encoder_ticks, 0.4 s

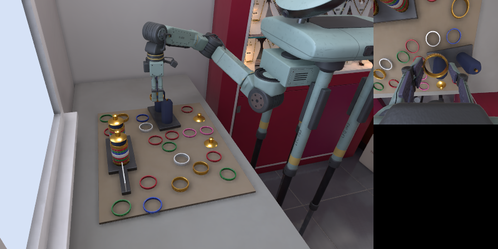R joints 68 109 -68 99 -67 107 -138, 670 -110 177, 0 1 -100, -5 -100 -1, 58. Torso joints 615. Base. Camera 811 860 691, -23 -79 -56, -97 25 4
2818,3287,1273,3177,1290,3264,472,58,615,0,0,2048

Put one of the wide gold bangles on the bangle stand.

2943,3285,1264,3156,1280,3266,337,48,616,0,0,2048
